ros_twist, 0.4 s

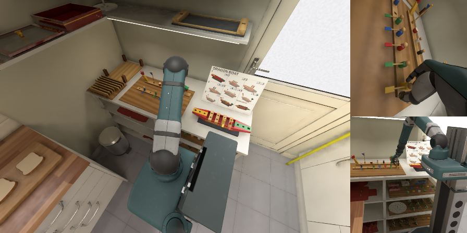R 236 -568 866, -28 -7 -96, 64 -75 -14, 18, tips 15 24 124, 16 70 125, 6 43 75. Base. Head -65 55. Camera -30 107 1671, 24 -52 -82, -91 -42 0

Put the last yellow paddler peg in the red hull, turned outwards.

twist: {linear: {x: 0.001, y: -0.002, z: 0.002}, angular: {x: 0.01, y: -0.02, z: -0.02}}
gripper: {position: 0.011}
thumb: {thumb_x: -0.002, thumb_y: 0.013, thumb_z: 0.000}
index: {index_x: -0.002, index_y: -0.010, index_z: 0.000}
middle: {middle_x: 0.000, middle_y: 0.000, middle_z: 0.000}
cmd_vel: {linear: {x: 0.000, y: 0.000}, angular: {z: 0.000}}
head: {pan: 0.00, tilt: 0.00}
